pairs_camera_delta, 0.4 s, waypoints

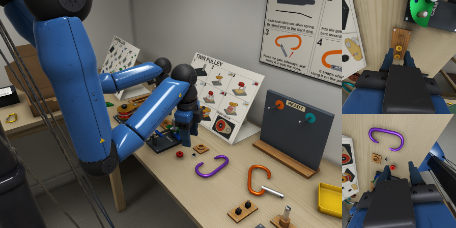R 64 78 879, 12 83 55, -44 54 -72, 51. L -26 -3 1205, 4 87 49, -83 31 -47, 31. Base. Camera 652, -4 -87 -49

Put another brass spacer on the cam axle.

L: position x=+2 y=+30 z=+17 | base forward=+0 left=+0 turn_left=+0.0
